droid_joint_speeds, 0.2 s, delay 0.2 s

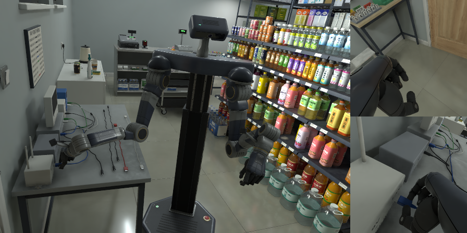R joints 18 37 16 56 -55 -90 118, 447 -559 31, 16 -33 -93, -80 -59 7, 3, tips 19 32 107, 18 56 110, 7 45 63, -10 43 56, -22 42 51. L joints 41 16 -12 113 35 -98 -6, 443 269 153, 1 -34 -94, -100 -1 -1, 12, tips 18 -28 107, 17 -67 108, 6 -43 74, -10 -40 66, -21 -39 60. Torso joints 612. Base. Camera 1348 133 752, -91 -16 -37, -22 97 10

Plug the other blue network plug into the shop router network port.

[0.02, 0.06, 0.00, -0.09, -0.01, 0.02, 0.01, 1.00, 0.000, 0.000, 0.000, 0.000, 0.000, 0.000, 0.000, 0.000, 0.000, 0.000, 0.000, 0.000, 0.000, 0.000, 0.000, -0.01, 0.00, 0.00, 0.00, -0.01, 0.00, 0.01, 0.87, 0.000, 0.000, 0.000, 0.000, 0.000, 0.000, 0.000, 0.000, 0.000, 0.000, 0.000, 0.000, 0.000, 0.000, 0.000, 0.000, 0.000, 0.000, 0.00]
